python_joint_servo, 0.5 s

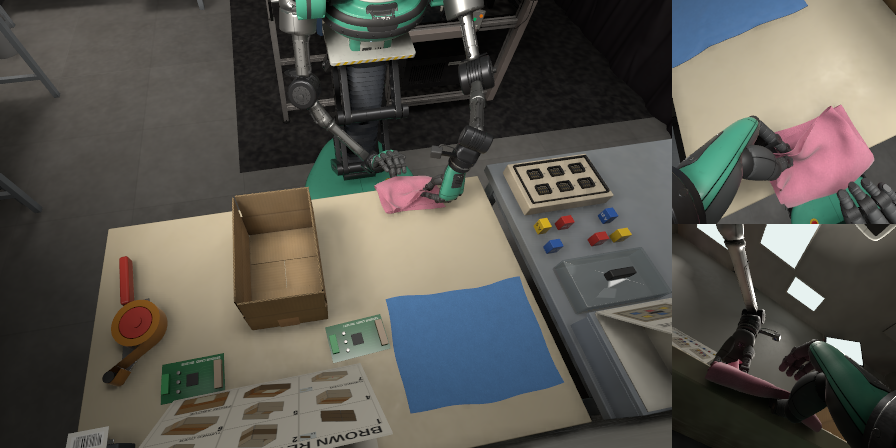R joints 24 9 -71 55 -124 -91 141, 467 3 820, 98 12 14, -14 1 99, 40, tips 15 19 124, 21 74 125, 4 74 125, -13 75 122, -27 77 109. L joints 47 13 -32 75 40 -93 39, 535 62 827, -51 -31 -80, -84 1 54, 0, tips 16 -44 124, 23 -54 127, 2 -47 125, -13 -47 122, -27 -49 109. Torso joints 258. Base. Camera 1118 -307 1711, -50 9 -86, 17 99 0
right.servo_j([0.417, 0.152, -1.239, 0.956, -2.171, -1.586, 2.455])
right.gripper.move(0.040)
right.move_thumb(0.015, 0.019, 0.124)
right.move_index(0.021, 0.074, 0.125)
right.move_middle(0.004, 0.074, 0.125)
right.move_ring(-0.013, 0.075, 0.122)
right.move_little(-0.027, 0.077, 0.109)
left.servo_j([0.821, 0.222, -0.555, 1.307, 0.703, -1.625, 0.672])
left.gripper.move(0.000)
left.move_thumb(0.016, -0.044, 0.124)
left.move_index(0.023, -0.054, 0.127)
left.move_middle(0.002, -0.047, 0.125)
left.move_ring(-0.013, -0.047, 0.122)
left.move_little(-0.027, -0.049, 0.109)
torso.move(0.258)
base.move(0.000, 0.000, 0.000)

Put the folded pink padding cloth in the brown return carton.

right.servo_j([0.414, 0.148, -1.238, 0.947, -2.156, -1.567, 2.461])
right.gripper.move(0.024)
right.move_thumb(0.016, 0.027, 0.123)
right.move_index(0.021, 0.067, 0.125)
right.move_middle(0.004, 0.069, 0.125)
right.move_ring(-0.013, 0.067, 0.122)
right.move_little(-0.027, 0.070, 0.109)
left.gripper.move(0.001)
left.move_thumb(0.021, -0.081, 0.101)
left.move_index(0.018, -0.027, 0.114)
left.move_middle(0.006, -0.037, 0.119)
